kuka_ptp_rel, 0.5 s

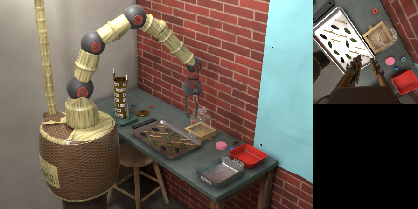R joints 23 20 32 85 1 43 -78, 577 -228 948, 0 1 -100, 81 -59 -1, 32. Torso joints 260. Base. Camera -989 -1632 2046, 61 65 -45, 73 -68 0

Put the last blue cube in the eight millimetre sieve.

PTP_REL {A1 8.02, A2 17.41, A3 -5.99, A4 -18.15, A5 -0.12, A6 6.36, A7 -9.14}
